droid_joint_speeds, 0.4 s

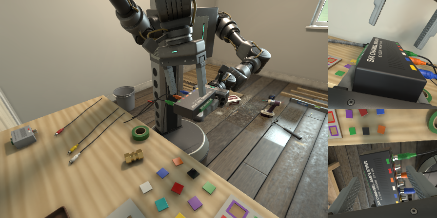R joints -38 140 38 103 -56 26 37, 553 -364 193, 21 7 -97, -92 -33 -22, 83. L joints 68 -9 -91 73 8 -11 -112, 554 -325 128, 34 -94 -1, -94 -34 0, 60. Torso joints 606. Camera 867 -621 389, -73 43 -53, 52 85 -3

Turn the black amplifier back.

[-0.15, 0.00, -0.01, 0.02, 0.11, -0.14, 0.04, 0.25, 0.00, 0.00, 0.00, 0.01, 0.00, 0.00, 0.00, 0.55, 0.000]
